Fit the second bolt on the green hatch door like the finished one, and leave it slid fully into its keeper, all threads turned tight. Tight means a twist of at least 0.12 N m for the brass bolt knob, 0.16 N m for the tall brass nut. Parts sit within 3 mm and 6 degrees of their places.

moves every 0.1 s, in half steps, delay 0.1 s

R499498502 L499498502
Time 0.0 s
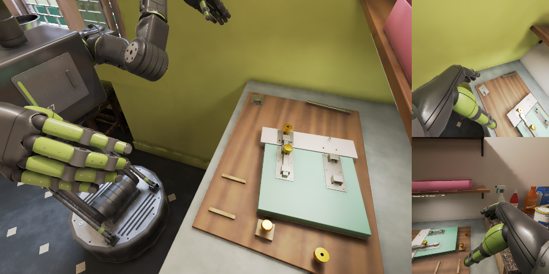C546 R466553297572564528563458434096t515488623i521606624m504606625r487607622l472604602e377591267 L508555433554563444446475419096t515512623i521394624m504394625r487393622l472396602e461564381

L493494510503496499500e507508504
L486488522508490498500e519522515
L471478541517478497500e534534535
L455466564527466496500e549544552
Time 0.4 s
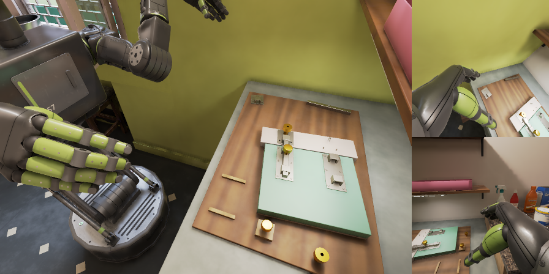C546 R466553297572564528563458434096t515488623i521606624m504606625r487607622l472604602e377591267 L506553436558565451451480415096t515512623i521394624m504394625r487393622l472396602e463566383

L438454572538456497500e554544567
L420446569547448498500e545534566
L414440551554446498500e528530548
L411438530558446500500e520534535
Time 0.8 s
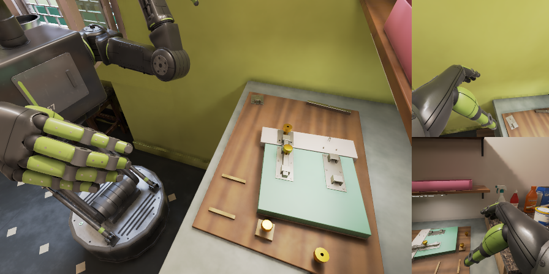C546 R466553297572564528563458434096t515488623i521606624m504606625r487607622l472604602e377591267 L492543452569572496484510402096t515512623i521394624m504394625r487393622l472396602e473574396

L418440501561448502500
L428444474564450504500e507550526
L444454446565456507500e508562534
L460466419568460509500e503572535
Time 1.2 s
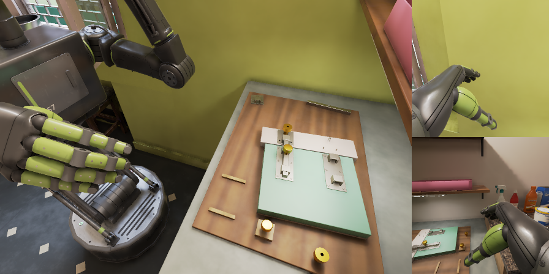C546 R466553297572564528563458434096t515488623i521606624m504606625r487607622l472604602e377591267 L475530451558560554520555419096t515512623i521394624m504394625r487393622l472396602e476583403

L479486397570466510500
L495508381570470513500
L508530376569476515500
L516548378565482514500e475584541
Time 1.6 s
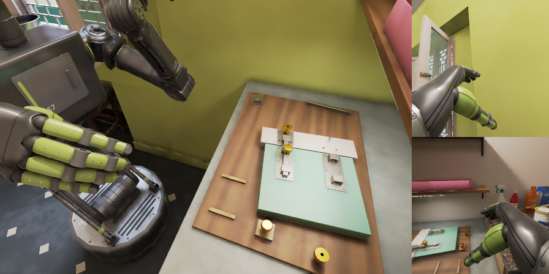C546 R466553297572564528563458434096t515488623i521606624m504606625r487607622l472604602e377591267 L471529429536524590529589464096t515512623i521394624m504394625r487393622l472396602e474601410

L520568386561486517500e466582540
L524580396557490516500e460580536
L523594405553492514500
L517604417551494514500
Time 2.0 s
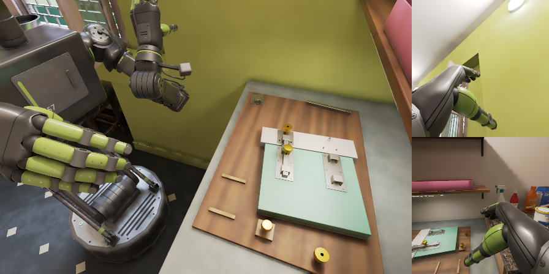C546 R466553297572564528563458434096t515488623i521606624m504606625r487607622l472604602e377591267 L475543404527484595519598511096t515512623i521394624m504394625r487393622l472396602e467620419

L513614430547498517500
L508620441545500515500
L503622452543500514500
L500624460541500515500
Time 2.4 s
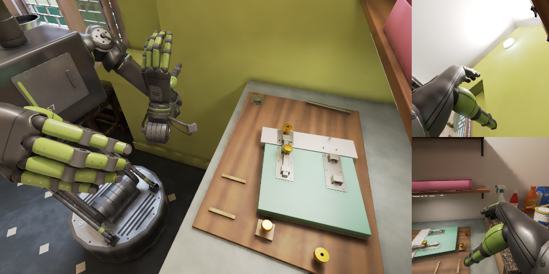C546 R466553297572564528563458434096t515488623i521606624m504606625r487607622l472604602e377591267 L478569388529454584508588546096t515512623i521394624m504394625r487393622l472396602e458633430

L494628470541502515500
L486630481539502517500e463526552
L481628492536504514500
L477630499536504514500
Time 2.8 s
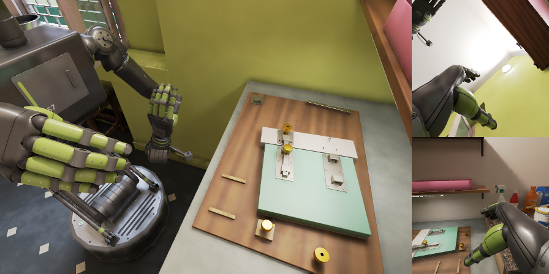C546 R466553297572564528563458434096t515488623i521606624m504606625r487607622l472604602e377591267 L476597382536434566500570571096t515512623i521394624m504394625r487393622l472396602e449640441

L470630509536504514500
L463624519535506516500
L458622527535506516500
L453622534533506515500
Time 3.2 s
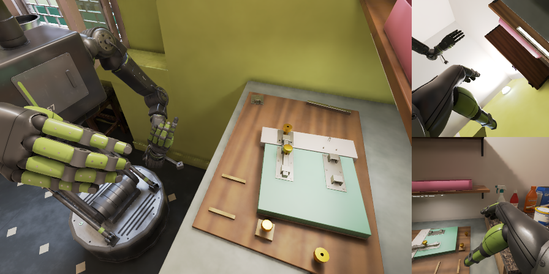C546 R466553297572564528563458434096t515488623i521606624m504606625r487607622l472604602e377591267 L469625383547423543496547588096t515512623i521394624m504394625r487393622l472396602e439644452

L449614541532506517500
L445608547532508517500
L440602558532508514500
L435596565531508515500
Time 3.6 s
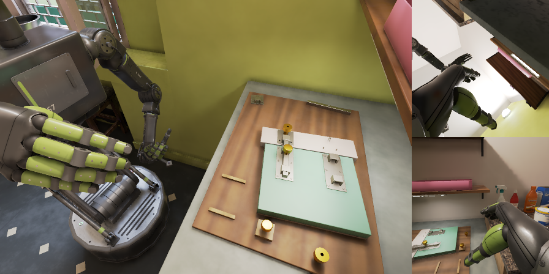C546 R466553297572564528563458434096t515488623i521606624m504606625r487607622l472604602e377591267 L457651392558421520498523597096t515512623i521394624m504394625r487393622l472396602e430645463

L436588568529508514500
L442578562527508513500
L455560547519506511500
L473536530512502508500
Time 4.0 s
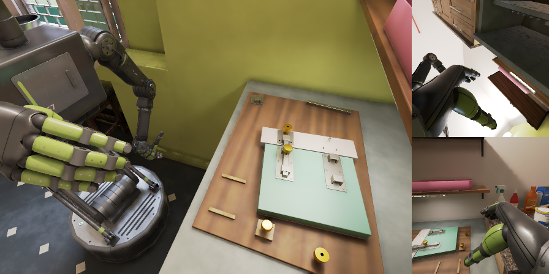C546 R466553297572564528563458434096t515488623i521606624m504606625r487607622l472604602e377591267 L444670405567426499503501600096t515512623i521394624m504394625r487393622l472396602e421644472

L486518514507502504500
hold
hold
hold
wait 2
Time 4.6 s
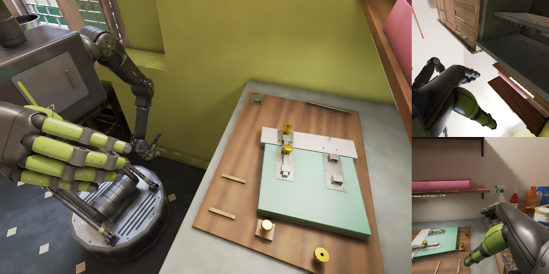C546 R466553297572564528563458434096t515488623i521606624m504606625r487607622l472604602e377591267 L441673408569428495504497600096t515512623i521394624m504394625r487393622l472396602e419643474

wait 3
R501498503
R503498509506498499500 L500498500
R508496517512494496500e498500499
R509494526518492495500e497498498 L502498501
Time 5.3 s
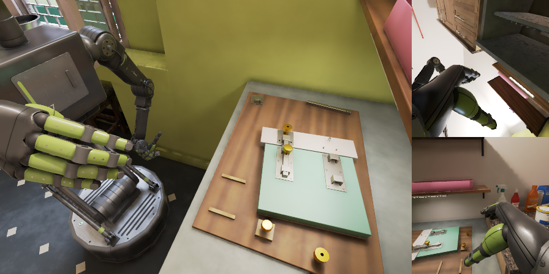C546 R467553299572563531563460434096t515488623i521606624m504606625r487607622l472604602e378591268 L441673408569428495504497600096t515512623i521394624m504394625r487393622l472396602e419643474

R509492533523488494500e498498499
R511490538529486493500e500500500
R512488544536484493500e500500500
R511484553543482493500e500498500
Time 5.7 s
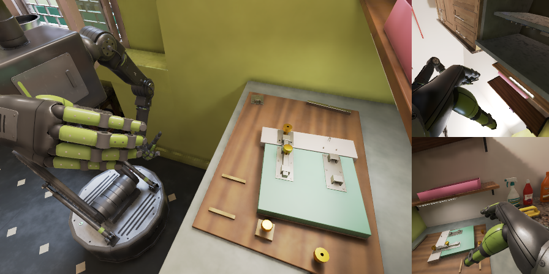C546 R469551307571551548568469433096t515488623i521606624m504606625r487607622l472604602e377591267 L441673408569428495504497600096t515512623i521394624m504394625r487393622l472396602e419643474

R508482556549480494500e498498499
R506480557555476496500e498500499
R503474557564474497500e500500500
R501470556571474502500e500498500
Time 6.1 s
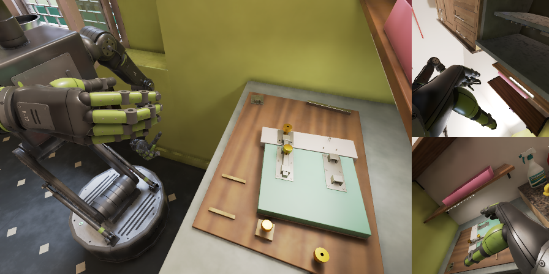C546 R470546321562524575578493438096t515488623i521606624m504606625r487607622l472604602e378590267 L441673408569428495504497600096t515512623i521394624m504394625r487393622l472396602e419643474

R497466551578472506500e500498500
R495462544584470510500e500498500
R494460534588468515500e500498500
R492456526593464519500e502498501
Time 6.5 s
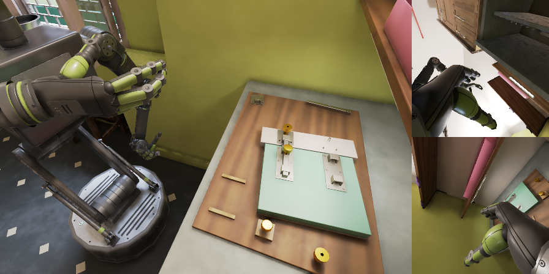C546 R469536332543475587589529464096t515488623i521606624m504606625r487607622l472604602e378590267 L441673408569428495504497600096t515512623i521394624m504394625r487393622l472396602e419643474

R493456514598462522500e502498501
R494454506602460527500e504496501
R496456499607454530500e507494500
R501460496612448534500e512492503
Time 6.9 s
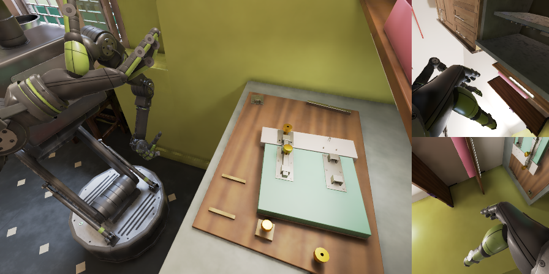C546 R467524334530424557582551525096t515488623i521606624m504606625r487607622l472604602e378589267 L442673408569428495504497600096t515512623i521394624m504394625r487393622l472396602e419643474

R504464493612444538500e517492507
R508474496612440541500e522486507
R515490503611440543500e526482508
R524504511606442546500e533478512
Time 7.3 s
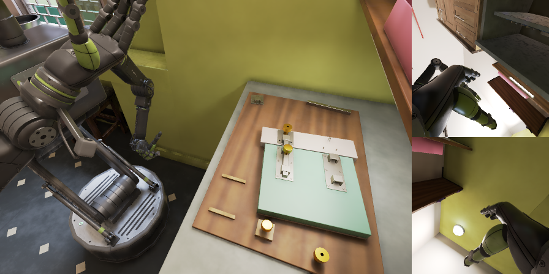C546 R469517331546411497542519589096t515488623i521606624m504606625r487607622l472604602e382587268 L441673408569428495504497600096t515512623i521394624m504394625r487393622l472396602e419643474

R529522522596448547500e533476512
R532542531589456550500e533470512
R534562535582462554500e532470514
R533580541572470558500e531464515
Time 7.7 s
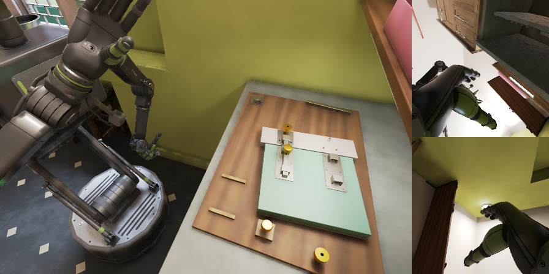C546 R477525336581450469510460591096t515488623i521606624m504606625r487607622l472604602e389581271 L442673408569428495504497600096t515512623i521394624m504394625r487393622l472396602e419643474

R527598542566480560500e531462515
R518612538560490561500e527462518
R509622530550498562500e524458518
R497626519539508560500e521456516
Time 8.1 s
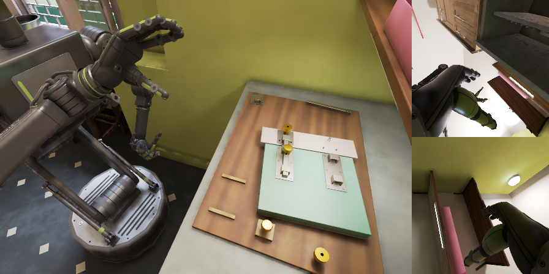C546 R483550345595508471526428565096t515488623i521606624m504606625r487607622l472604602e395574275 L442673408569428495504497600096t515512623i521394624m504394625r487393622l472396602e419643474

R483628508532516557500e521462519
R472622496525520553500e517464518
R462616485518526548500e515460517
R457602474512528544500e512464518
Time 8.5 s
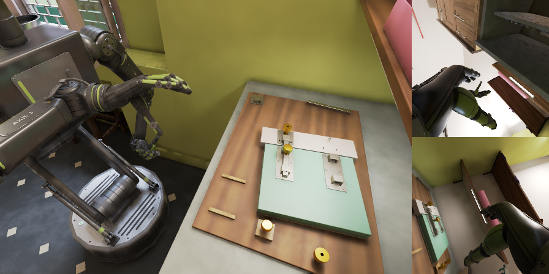C546 R479581346578553467563435543096t515488623i521606624m504606625r487607622l472604602e400565278 L442673408569428495504497600096t515512623i521394624m504394625r487393622l472396602e419643474

R454586467506530538500e510468514
R451574465502530533500e511470517
R452560463498528528500e509472516
R457546464496524524500e506478513
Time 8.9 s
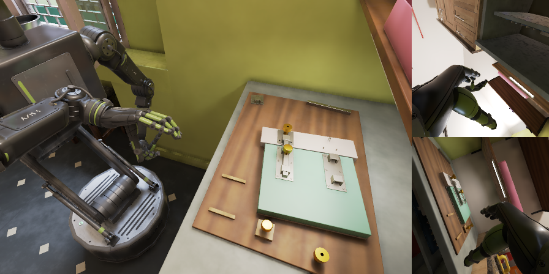C546 R468601339552573455586454524096t515488623i521606624m504606625r487607622l472604602e402558282 L442673408569428495504497600096t515512623i521394624m504394625r487393622l472396602e419643474

R462534467495522518500e505482511
R467526471496518514500e503484509
R474518478496514509500e503488507
R483510486496510507500e506492506
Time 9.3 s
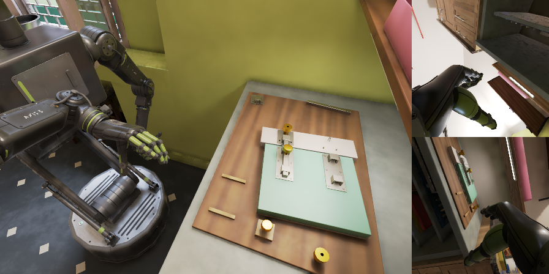C546 R459608332534577446593466511096t515488623i521606624m504606625r487607622l472604602e403554284 L442673408569428495504497600096t515512623i521394624m504394625r487393622l472396602e419643474

R493504493e504496505
R498500496
hold
hold
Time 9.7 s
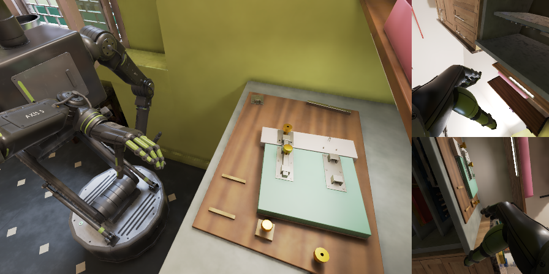C546 R457610330531577444594468509096t515488623i521606624m504606625r487607622l472604602e403553284 L442673408569428495504497600096t515512623i521394624m504394625r487393622l472396602e419643474

hold
R500498500 L498496499
R500488500e500490500 L498488499e504490498
R500476500e500476500 L500476500e504476498
R501464498e500464500 L501464498e501464498
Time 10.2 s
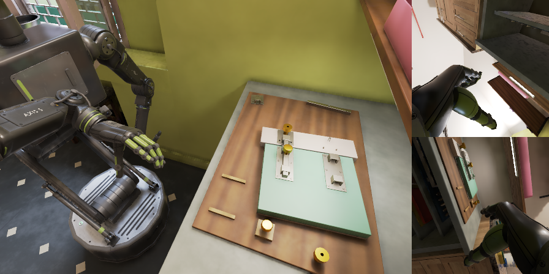C546 R457608330531577444594468509096t515488623i521606624m504606625r487607622l472604602e403552284 L441671408569428495504497600096t515512623i521394624m504394625r487393622l472396602e420642474

R501454498e498456499 L500454500e501458503
R498446499e497454498 L500448500e503454507
R498450499e497456498 L498450499e502456504
R498456499e500458500 L498456499e500458500
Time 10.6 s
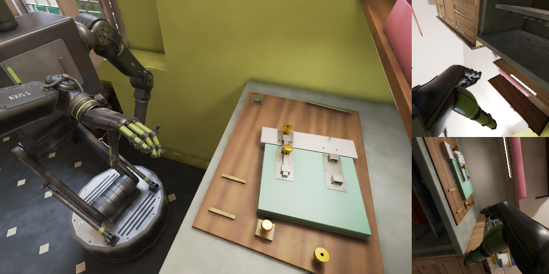C546 R457597330531577444594468509096t515488623i521606624m504606625r487607622l472604602e403543284 L442661408569428495504497600096t515512623i521394624m504394625r487393622l472396602e420633475

R498460499e502458501 L500458500e499460497
R500458500e502458501 L500456500e500458500
R500458500e500458500 L498458499e498460499
R498460499e500460500 L498460499e499460497
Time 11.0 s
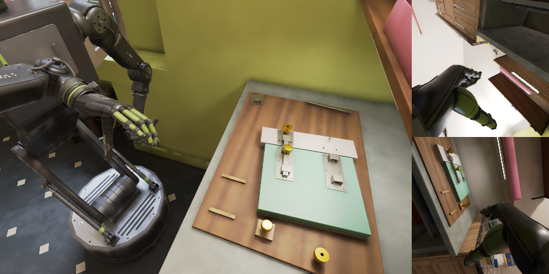C546 R457588330531577444594468509096t515488623i521606624m504606625r487607622l472604602e403533284 L442651408569428495504497600096t515512623i521394624m504394625r487393622l472396602e420623475

R498458499e500460500 L498458499e500460500
R498458499e500460500 L500458500e500460500
R498458499e500460500 L500460500e500460500
R498464499e502462501 L498462499e498462496
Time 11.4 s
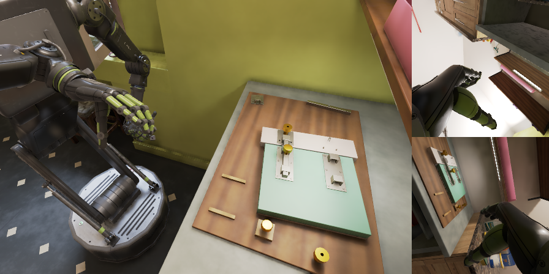C546 R457579330531577444594468509096t515488623i521606624m504606625r487607622l472604602e402524284 L442643408569428495504497600096t515512623i521394624m504394625r487393622l472396602e420614475

R500474500e506468502 L498472499e495468489
R500486500 Le497482491
R498496499
L498498499
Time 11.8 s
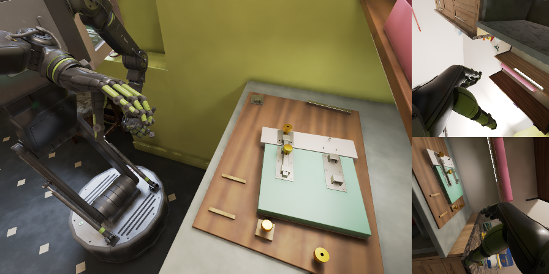C546 R458575330531577444594468509096t515488623i521606624m504606625r487607622l472604602e403518285 L442638408569428495504497600096t515512623i521394624m504394625r487393622l472396602e420608473

hold
hold
hold
B502501504
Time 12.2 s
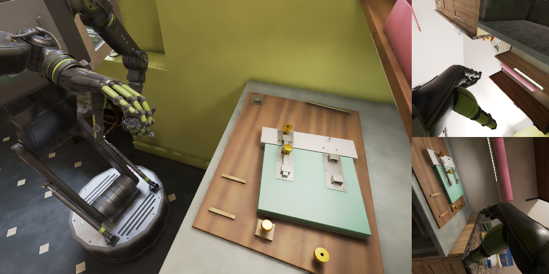C546 R457575330531577444594468509096t515488623i521606624m504606625r487607622l472604602e403518284 L442638408569428495504497600096t515512623i521394624m504394625r487393622l472396602e420608473

B506502512
B511504523
B517506533
B522509543
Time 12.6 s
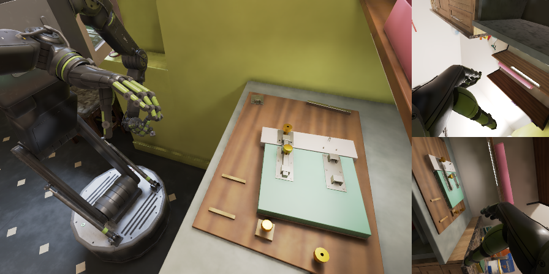C546 R463574334534577445594468514096t515488623i521606624m504606625r487607622l472604602e410518285 L444638411569428498499497600096t515512623i521394624m504394625r487393622l472396602e419608475

B526511551
B528512558
B531513564
B534515570
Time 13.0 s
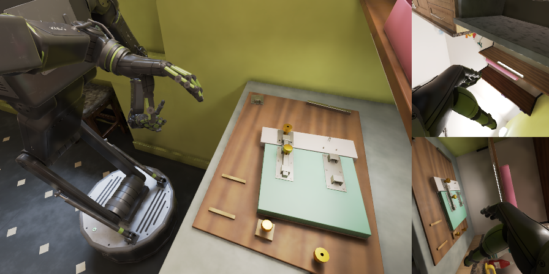C546 R485575349542577452590468529096t515488623i521606624m504606625r487607622l472604602e437518292 L453638422568428510483497598096t515512623i521394624m504394625r487393622l472396602e418608480

B536516574
B538516577
B538516577
B538517578
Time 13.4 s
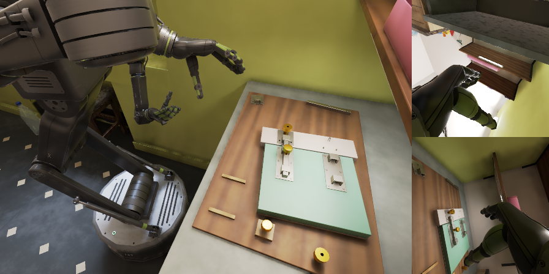C546 R510575376552577463581468549096t515488623i521606624m504606625r487607622l472604602e476518309 L462638439564428525461497592096t515512623i521394624m504394625r487393622l472396602e415608488

B537517577
B536516573
B534515569
B531513564
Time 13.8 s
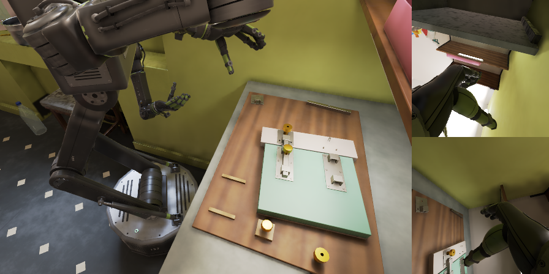C546 R528575408559577476568468566096t515488623i521606624m504606625r487607622l472604602e511518335 L467638459557428539440497580096t515512623i521394624m504394625r487393622l472396602e409608496

B528512558
B524510550
B521508541
B516506532
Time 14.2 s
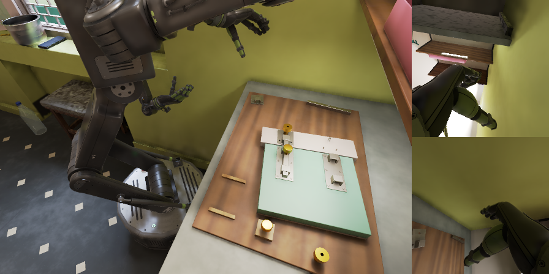C546 R536575434563577486556468577096t515488623i521606624m504606625r487607622l472604602e533518361 L467638474549428548428497569096t515512623i521394624m504394625r487393622l472396602e404608500

B511504523
B506502513
hold
hold
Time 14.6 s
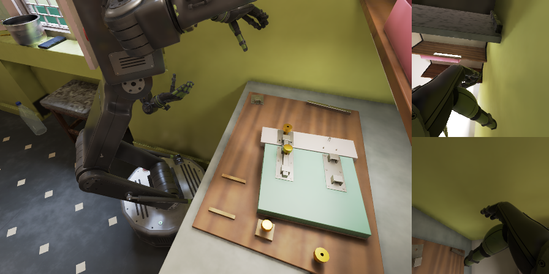C546 R538575444563577490551468580096t515488623i521606624m504606625r487607622l472604602e540518373 L466638479546428551424497564096t515512623i521394624m504394625r487393622l472396602e401608502

B500500500
Ri499500500m500495500r500499500
Ri497500500m500471496r500482501l500495503
Ri496500500m501447477r501452490l503467506
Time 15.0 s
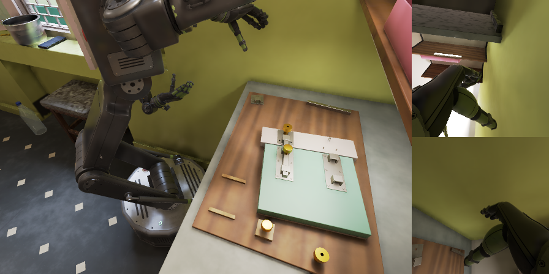C546 R538574443564577490551468580096t515488623i521606624m504603625r487605622l472604602e540518372 L466638479546428551424497564096t515512623i521394624m504394625r487393622l472396602e401608502

Ri495500500m502448460r502438461l507440489
Rm502470456r502457450l507443460
Rm501490472l502472455
Rm500499489r501498481
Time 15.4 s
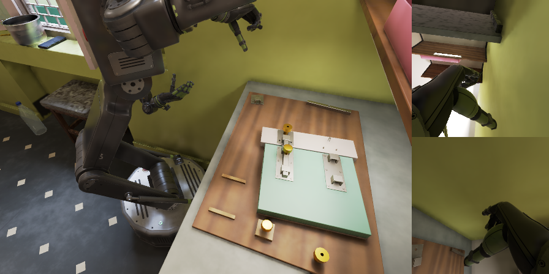C546 R538575443563577490551468580072t515488623i515605624m506545581r489541579l478538579e540518372 L466638479546428551424497564096t515512623i521394624m504394625r487393622l472396602e401608502

Rm500499497l500502489
Rr500500495
Rt500503501i500494501
R502508494502508504500t500512502i500483502
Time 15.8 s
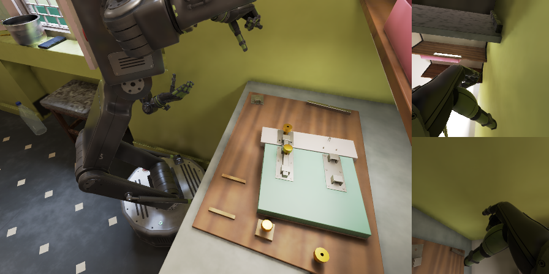C546 R538575443563577490551468580072t515488623i515605624m506544575r490540567l478539560e540518372 L466638479546428551424497564096t515512623i521394624m504394625r487393622l472396602e401608502

R507520490506516509500t500511501i500484501
R514542483513532516500t500512500i500487500
R520566473518550524500t500509500i500489500
R527580467522560529500t500511500i500494500e510570499
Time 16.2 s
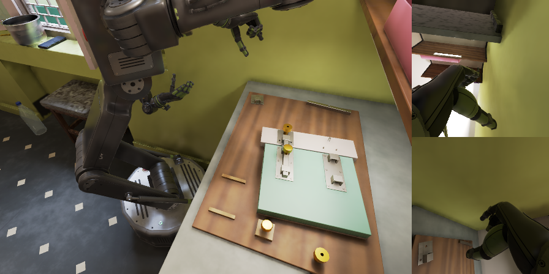C546 R540582441553584485568469566048t515502625i515586625m506543575r490540566l478539560e542523373 L466638479546428551424497564096t515512623i521394624m504394625r487393622l472396602e401608502

R529586464525564531500t500503500
R528590461526566534500t500514499i501486498m500500498r500500498l501500498
R527590460524568533500t500503500i500499500m500500499r500500499l501500499
R525586462522562529500t500503500r500500501e495568468
